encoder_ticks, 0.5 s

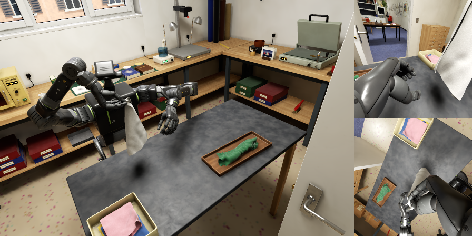R joints 138 31 -75 71 117 -98 150, 511 -83 417, 25 89 -37, 17 -42 -89, 0, tips 11 46 121, 19 52 125, 3 56 127, -13 47 122, -27 49 110. L joints 99 57 -69 118 84 -47 68, 501 79 186, 0 -72 -70, -97 17 -17, 38, tips 15 -20 124, 21 -73 125, 4 -73 125, -12 -74 122, -28 -75 109. Torso joints 179. Base. Camera 1292 -344 823, -70 47 -54, 59 80 -8
3614,2406,1200,2851,3382,931,3752,0,11,46,121,19,52,125,3,56,127,-13,47,122,-27,49,110,3180,2701,1263,3391,3004,1512,2826,38,15,-20,124,21,-73,125,4,-73,125,-12,-74,122,-28,-75,109,179,0,0,2048

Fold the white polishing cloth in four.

3661,2411,1162,2928,3332,954,3968,0,19,71,108,20,35,117,5,43,120,-13,47,122,-27,49,110,3179,2701,1263,3390,3004,1513,2826,38,15,-20,124,21,-73,125,4,-73,125,-12,-74,122,-28,-76,109,179,0,0,2048
